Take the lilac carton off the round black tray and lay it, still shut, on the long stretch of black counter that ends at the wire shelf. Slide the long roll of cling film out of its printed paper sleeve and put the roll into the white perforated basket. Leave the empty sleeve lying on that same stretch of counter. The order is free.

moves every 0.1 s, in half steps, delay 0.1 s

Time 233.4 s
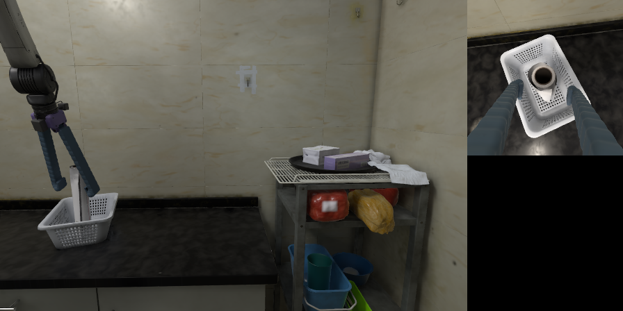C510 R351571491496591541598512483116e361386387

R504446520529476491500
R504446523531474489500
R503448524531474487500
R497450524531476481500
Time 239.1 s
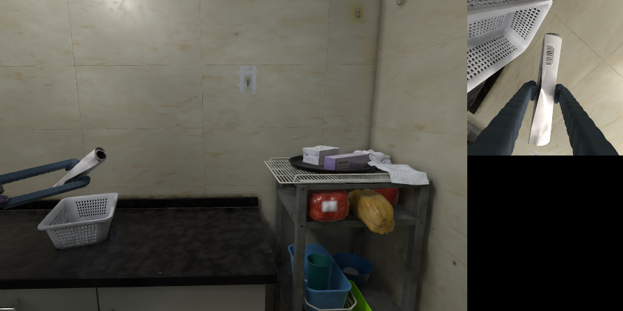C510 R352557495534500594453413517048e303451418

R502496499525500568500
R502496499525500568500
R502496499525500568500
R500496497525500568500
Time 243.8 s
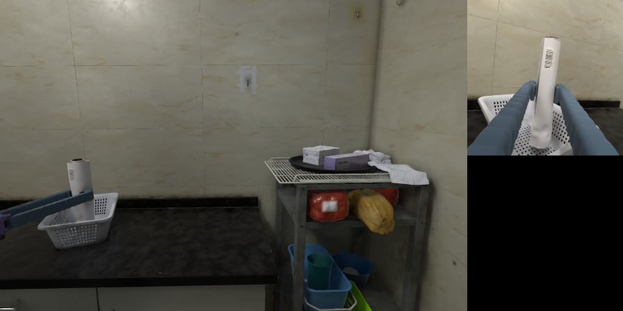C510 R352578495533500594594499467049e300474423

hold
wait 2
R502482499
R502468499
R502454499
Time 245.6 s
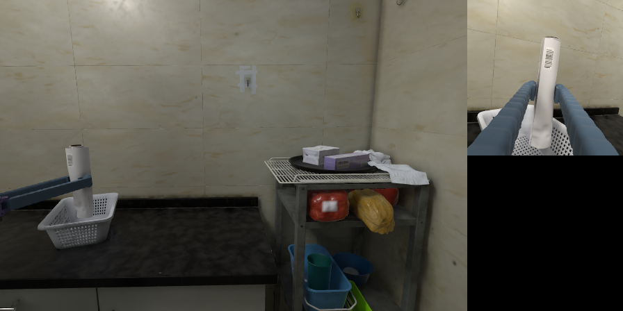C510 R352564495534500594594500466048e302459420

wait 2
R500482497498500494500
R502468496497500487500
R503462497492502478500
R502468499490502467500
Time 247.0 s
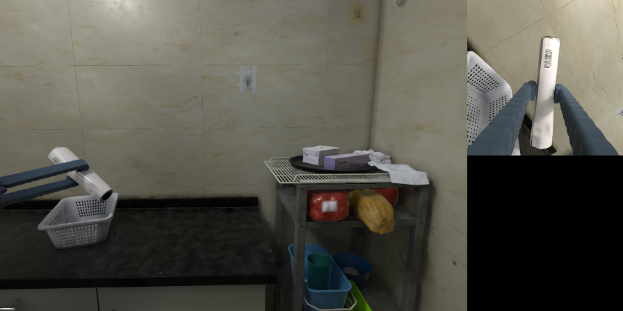C510 R352556495534500594544412484047e303451417

R502496499475500432500
R502496499475500432500
R502496499475500432500
R502496499476500433500
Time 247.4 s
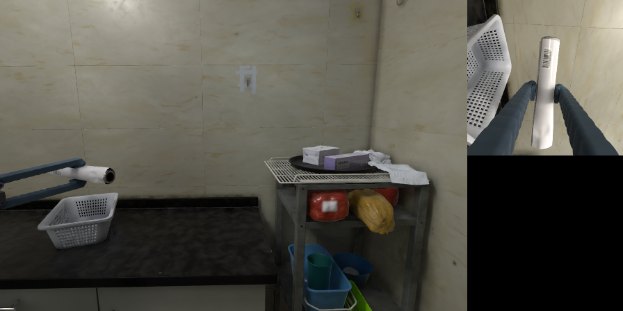C510 R352556495534500594500400500047e303451417

R502496499476500433500
R502496499475500432500
R502496499475500432500
R500496497475500432500
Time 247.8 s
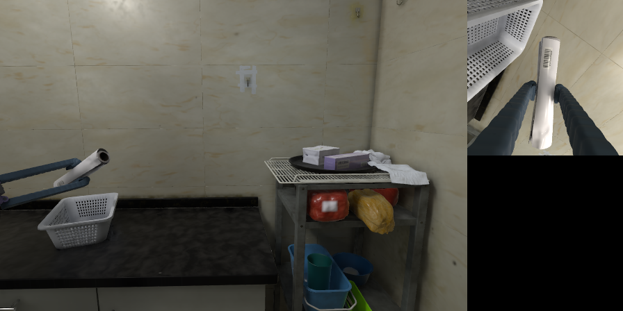C510 R352556495534500594451414518047e303451417

R502496499475500432500
R502496499475500432500
R502500499476500433500
R500506497477498437500
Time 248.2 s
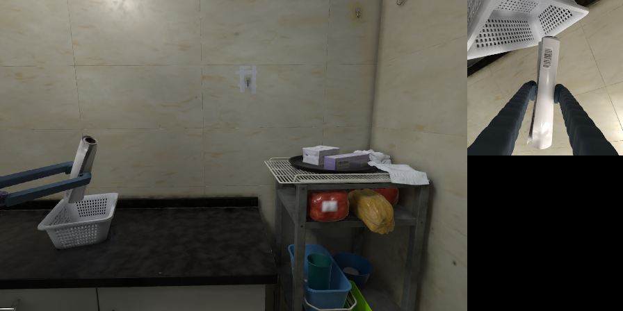C510 R352556495534500594417454531047e303451417

R500518500480498446500
R502532499483500456500
R502552499489500469500
R502566499494500481500
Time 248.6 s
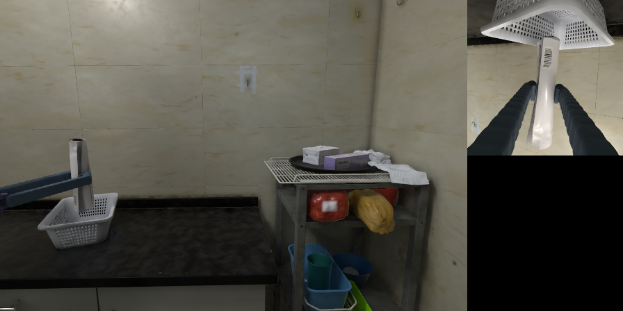C510 R352564495534500594406495534047e302460420

R502570499496500490500
R500566497
R500556497498498501500
R502540499
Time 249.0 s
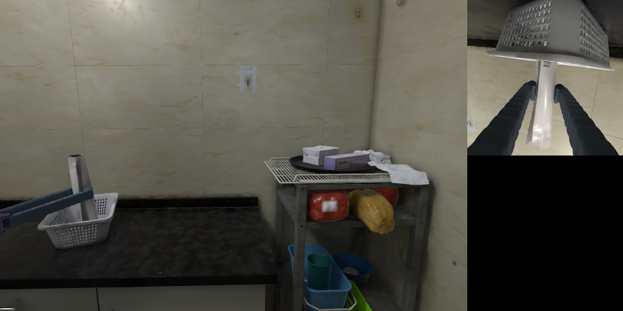C510 R352579495534499594406500534047e299477423

R502524499
R502512499
R502504499
R502498499
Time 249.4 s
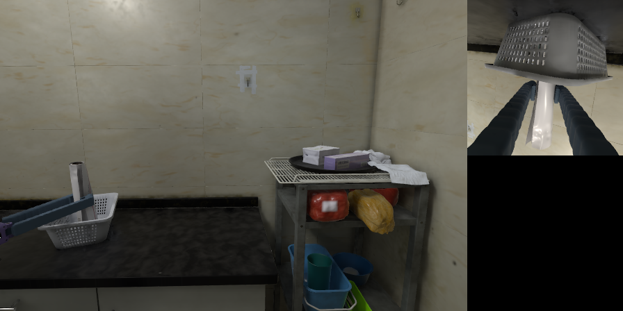C510 R352584495534500594406499534047e300481424

hold
hold
hold
R502498499
R502502499
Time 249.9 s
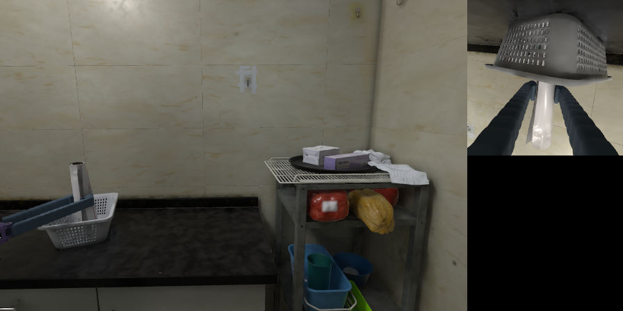C510 R352584495534500594406499534047e300480424

R502504499
R502504499
R502502499
R502502499
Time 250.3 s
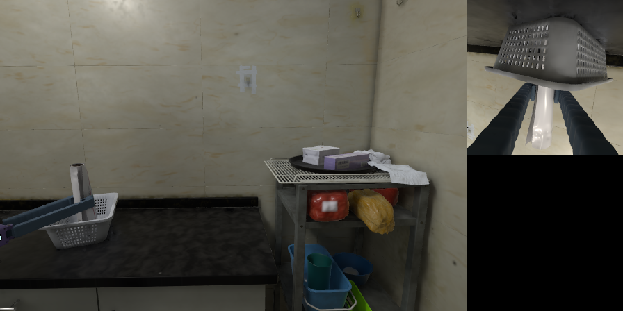C510 R352585495534500594406499534047e300482424

R502502499
R502502499
R502500499
R502500499
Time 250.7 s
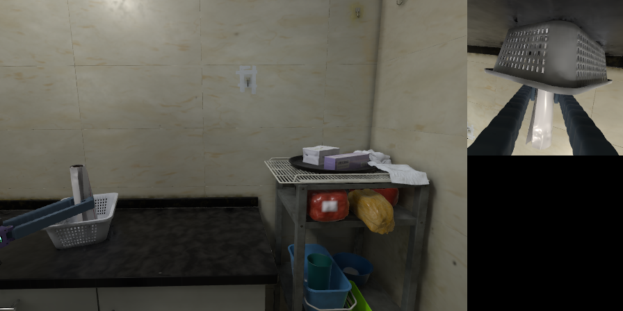C510 R352586495534500594406499534047e300483424

R499502498
hold
hold
R502502499
hold
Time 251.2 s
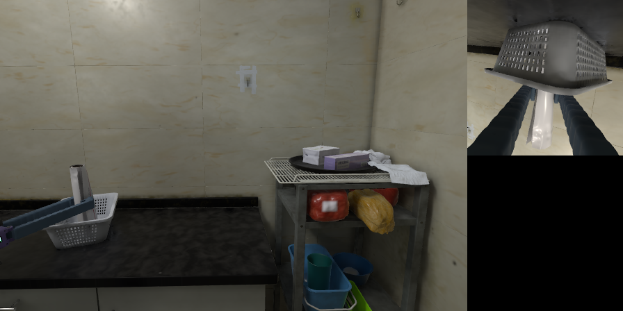C510 R352586495534499594406499534047e299484424

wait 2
R499504498
R499508498
R500510497
R502510499
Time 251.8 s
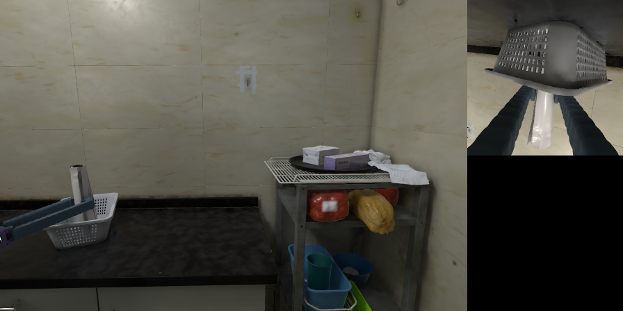C510 R352587495534499594406499534047e299485424

R500510497
R500510497
R499510498
hold
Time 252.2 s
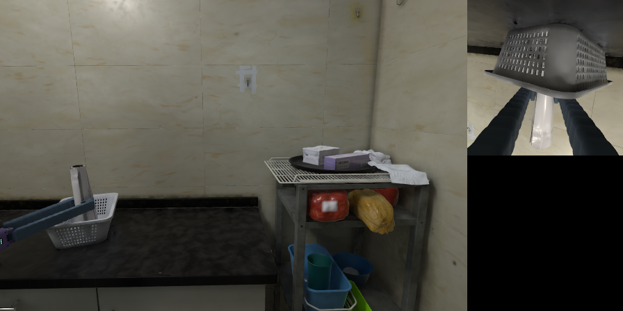C510 R352587495534499594406499534047e300485425

hold
hold
R500498497497500500510
R500492497497500500506
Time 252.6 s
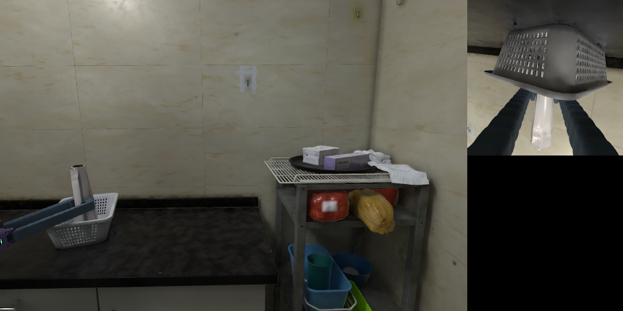C510 R352588495534499594406500534047e299486425

R500490497
hold
hold
hold
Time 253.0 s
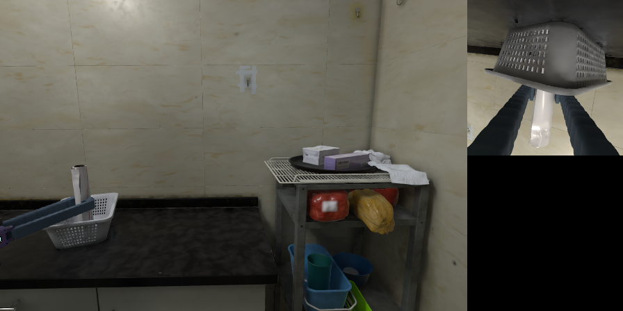C510 R352587495534500594406500534053e299483424

hold
hold
hold
hold
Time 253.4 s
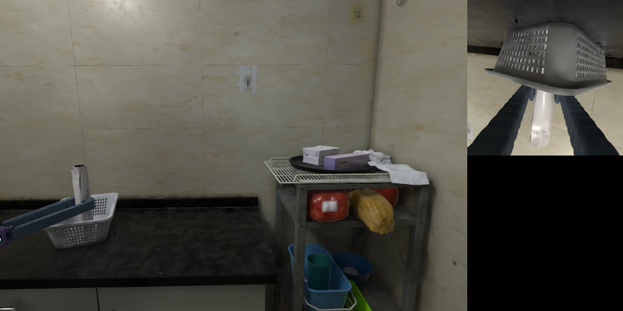C510 R352587495534500594406500534053e299483424

R502498499500500500494
hold
hold
hold
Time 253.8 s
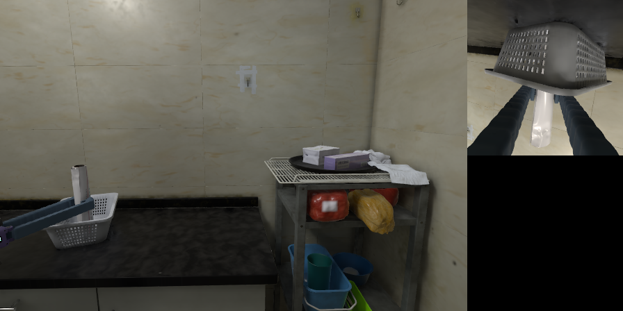C510 R352587495534500594406500534049e299483424

hold
hold
R502496499500500500505
hold
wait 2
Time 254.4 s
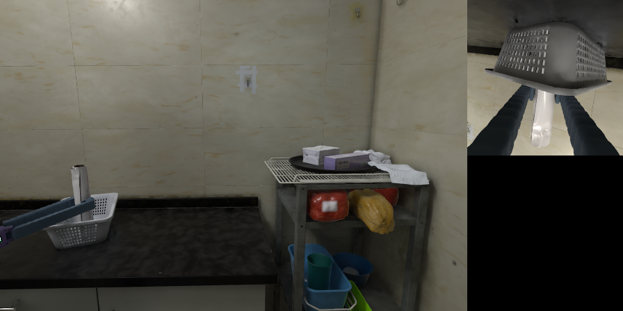C510 R352587495534500594406500534054e299483424

hold
hold
R500498500500500500495
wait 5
R502490499
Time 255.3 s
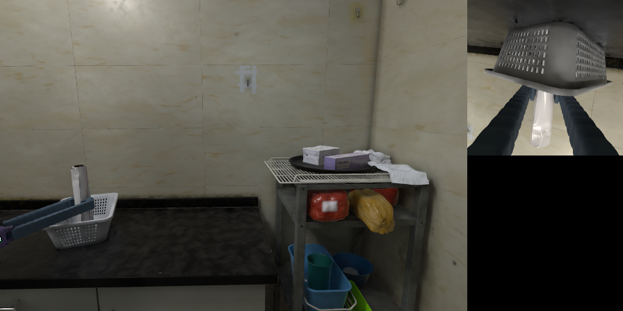C510 R352587495534500594406500534049e299483424

R502484499
R502478499
R500476497
R502474499
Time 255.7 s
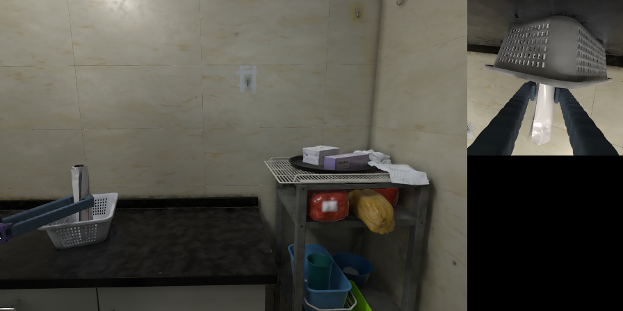C510 R352583495534500594406500534049e300479424

R502476499
R502484499
hold
hold
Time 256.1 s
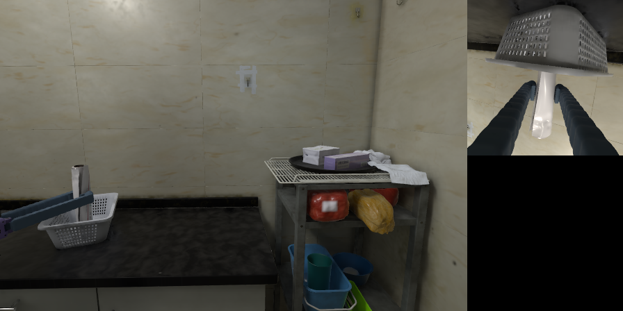C510 R352580495534501594406500534049e300476423

hold
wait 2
R502498499500500500494
hold
hold
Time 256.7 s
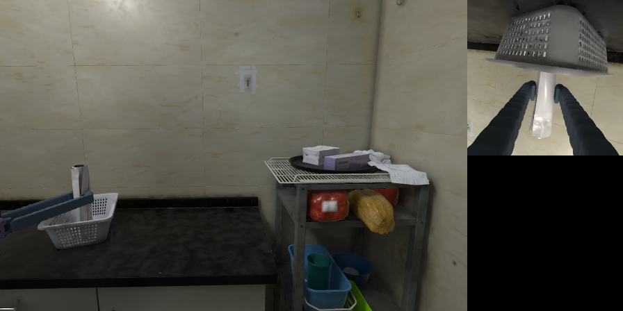C510 R352580495534500594406500534048e300477423

hold
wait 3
R502474499
R502446499
R502416499
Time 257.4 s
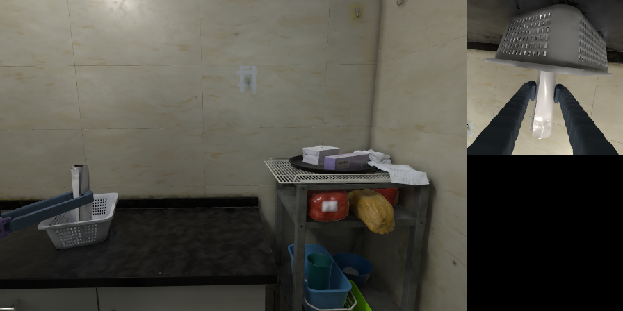C510 R352579495533500594406500533048e300475423

R504396499503502500500
R519388497503504500500
R540394491503506500500
R573422487503508500500
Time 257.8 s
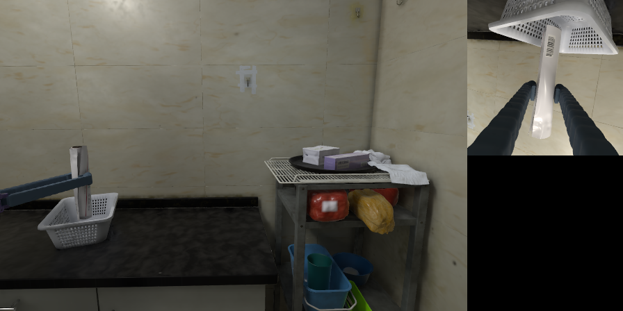C510 R353559495534501594406500534048e304453418

R599454483504512499500
R613484481506514500500
R618498477507514508500
R618504477510514518500
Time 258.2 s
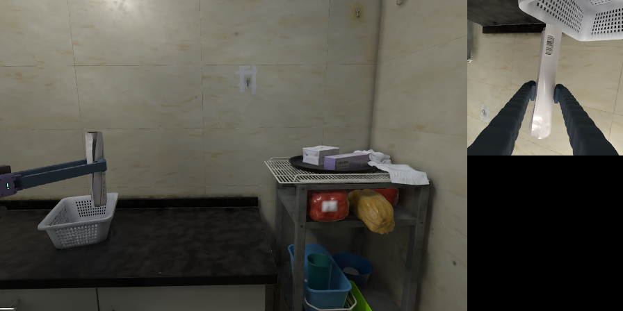C510 R373548491541501591409499541048e318443421

R618504477515516529500
R618504477524516543500
R618504477532516552500
R617504476538514559500
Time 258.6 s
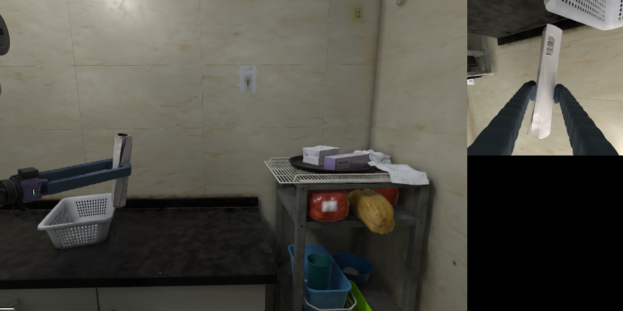C510 R398550487549500587416474548048e336447430

R615506474541514562500
R615506471544514563500
R616506468545514561500
R613508465548514561500
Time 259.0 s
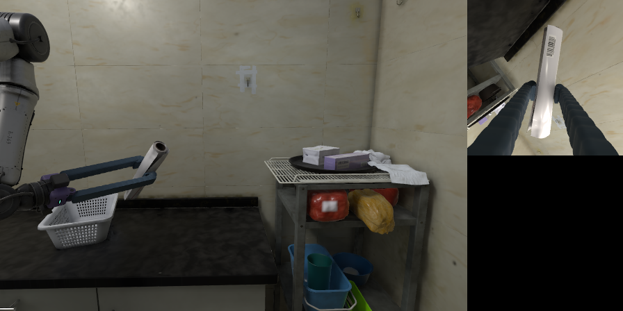C510 R423551481558500582444428540048e359451435

R613508463548514561500
R612510461548514559500
R612510458550514557500
R609510455554514556500
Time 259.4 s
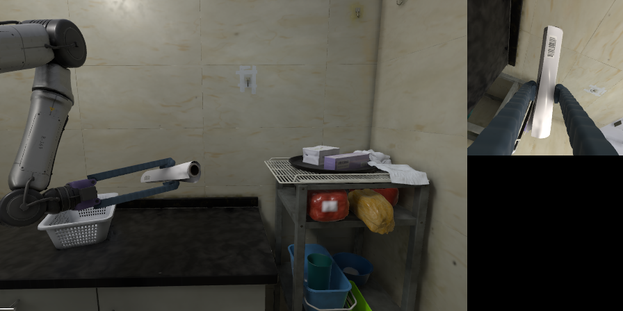C510 R448554474565500576486402512048e383454437

R607512452554514556500
R607512449554514553500
R606512448556514552500
R603514448556514552500
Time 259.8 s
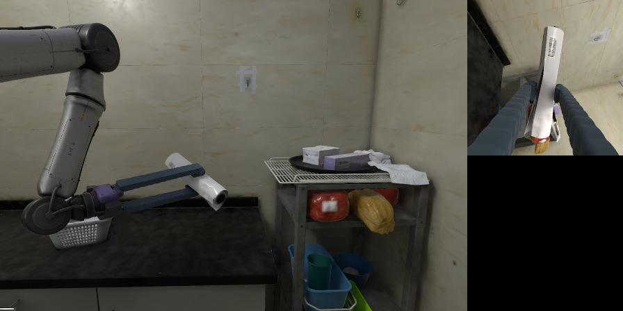C510 R472557464573500569527408471048e406458434

R603514445557514551500
R603514442559514549500
R602516440560514548500
R601516439558514542500
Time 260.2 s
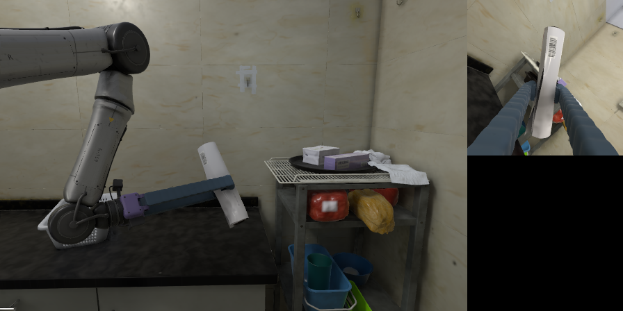C510 R494561452579500561551444434048e429460426

R599516440551514535500
R598520442541512526500
R590524445531512518500
R573530455519510513500
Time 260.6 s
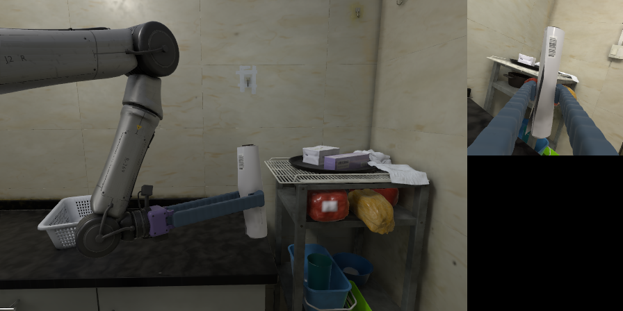C510 R516565439585500553553488416048e449464416

R558534466508508506500
R546536473503506503500
R540540479500506503500
R534542481498504501500
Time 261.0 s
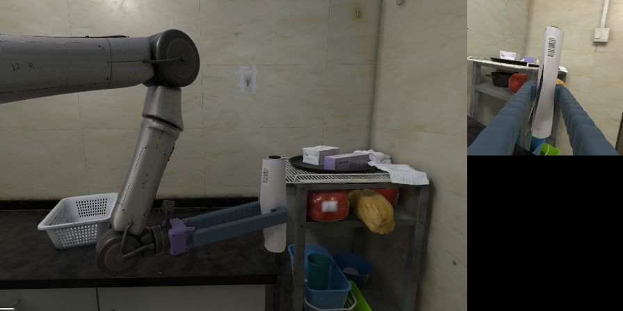C510 R531574431588499548548499412048e463474408

R528544484498504501500
R522538489
R515528493
R506512495
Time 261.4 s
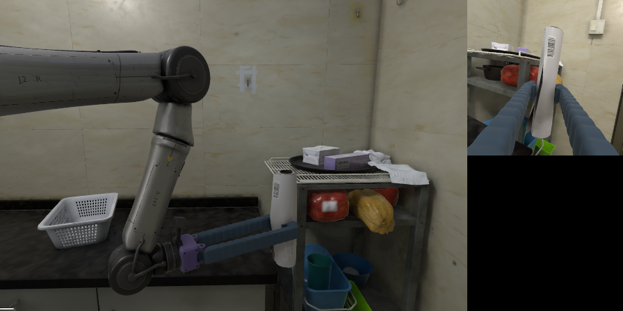C510 R537583428589499546546499411048e467481406

R503502497
hold
hold
R489502499
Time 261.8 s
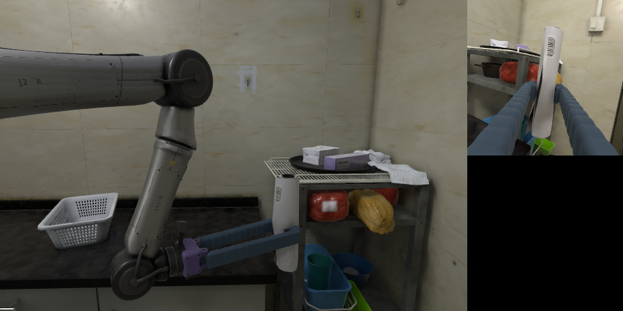C510 R538585427589500546546499411048e468482405

R479506497
R479512497
R483514496
R490512498
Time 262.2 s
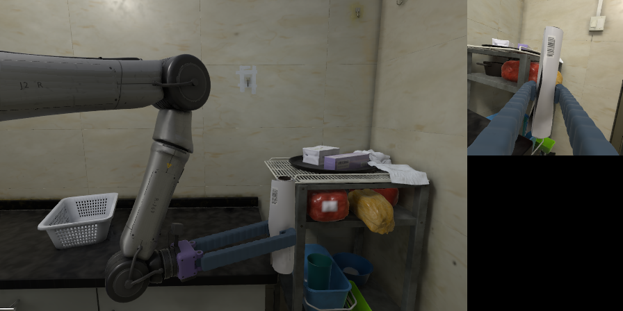C510 R535586427589501546546499411048e466484407

R494510500
R497506500
hold
hold
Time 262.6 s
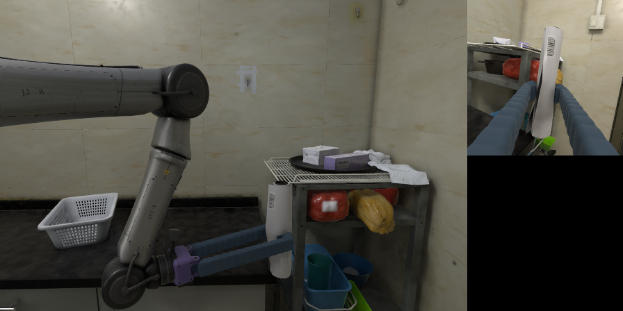C510 R533589427589500546546499411048e465488408

R501498502
R503500503498500504500
R503502503497500505500
R501502502497500505500
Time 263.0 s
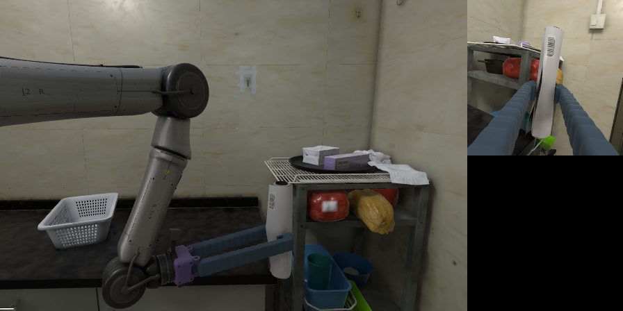C510 R533590427589501546546499411048e465487408

R501506502
R502506499
R500506500
R500508500
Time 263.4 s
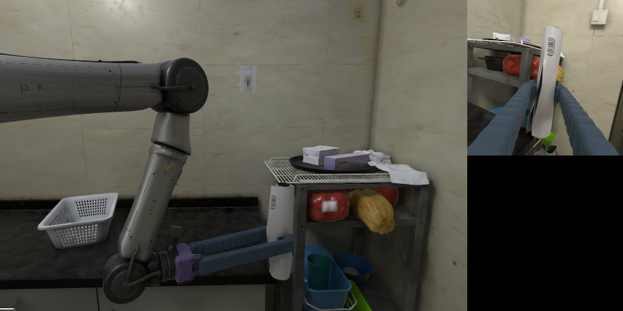C510 R534591427589504546546499411048e465486408

R500512500
R499514498
R499516498
R499516498
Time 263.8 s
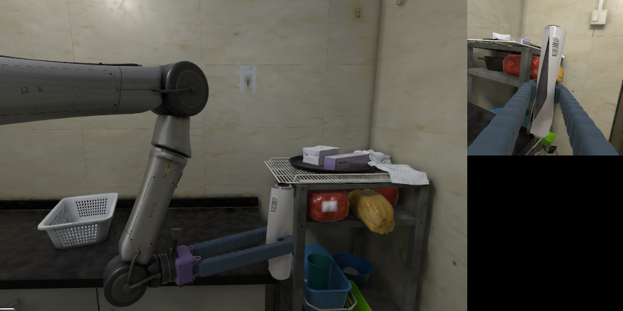C510 R534592427589503546546499411048e465487408

R500516500
R500518500
R499518498498500501500
R499516498
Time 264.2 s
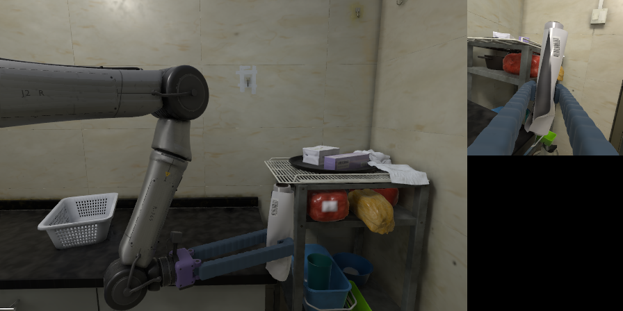C510 R534594427589503546546500411047e465490408

R499516498
hold
R499512498
hold
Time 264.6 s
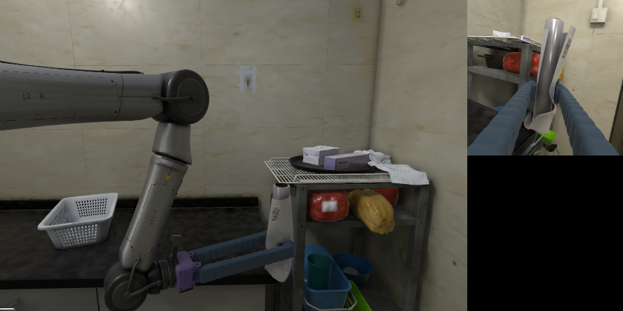C510 R534595427589503546546500411047e465491408

hold
R499508498
R499502498
R497496500
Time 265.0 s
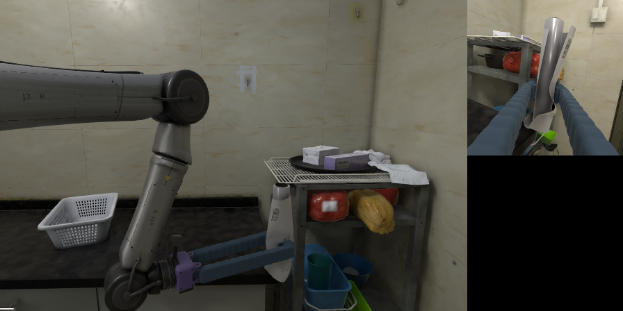C510 R534595427589503546546500411047e466491408

R497486500
R496474501
R495464504500498503500
R491458508500498506500
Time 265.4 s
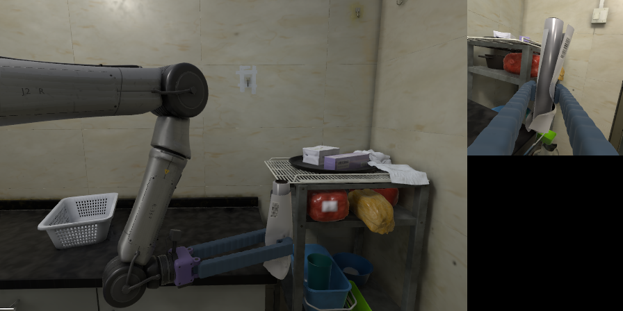C510 R533592428589504546546499411047e465488409

R477458520501496510500
R461460531502494514500
R446466539508494525500
R437472544513494534500
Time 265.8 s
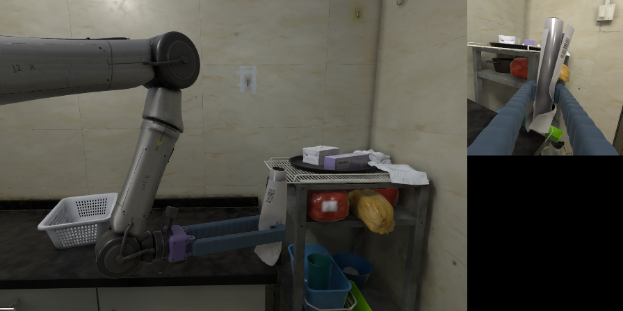C510 R527584432586513549549505413047e460472409

R430478545519494540500
R426486546523494541500
R424490547524494543500
R423494549522496544500
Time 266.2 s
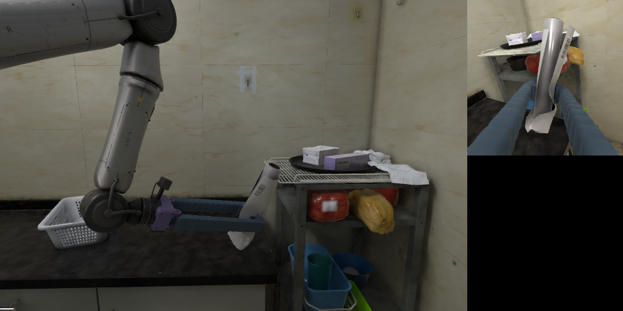C510 R511580442578530555546532417047e448447410

R424494550524498546500
R427494553525500547500
R435498556525502550500
R439500558526506551500
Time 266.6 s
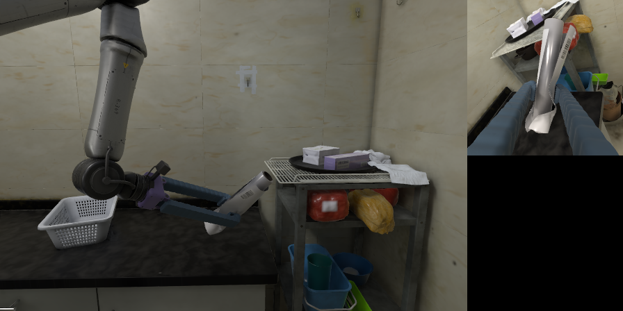C510 R493580455563546562526563427047e436424404

R445500561525510553500
R447504564523512554500
R450506565520512554500
R456508565519514552500
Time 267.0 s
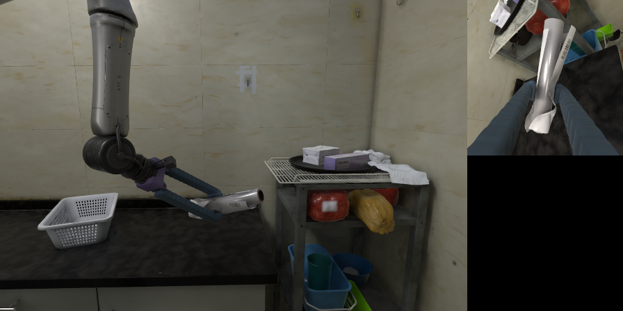C510 R482581469548557566491579439047e429412398

R459512565515516553500
R459512565511518552500
R462510563507518547500
R463512561504518544500
